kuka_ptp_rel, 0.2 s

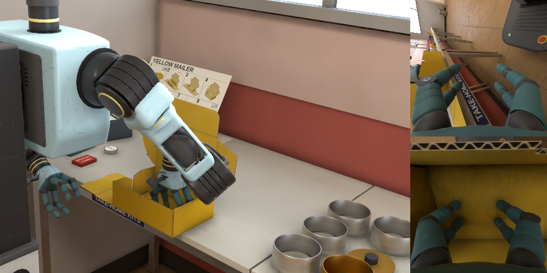R joints 35 22 -67 94 40 -90 -28, 391 -56 797, 0 0 -100, 1 100 0, 58, tips 19 -37 131, 19 37 131, -19 37 131, -19 -37 131. L joints -14 64 -39 89 134 -52 -118, 248 233 759, 2 -85 -52, -18 51 -84, 60, tips 19 38 131, 19 -38 131, -19 -38 131, -19 38 131. Torso joints 760. Base. Camera -592 -978 1520, 72 60 -35, 65 -76 6

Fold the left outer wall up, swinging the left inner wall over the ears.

R: GRIP(54.7)
L: PTP_REL {A1 2.31, A2 -8.11, A3 3.09, A4 -14.07, A5 4.25, A6 -8.12, A7 -9.95}
L: GRIP(60.3)
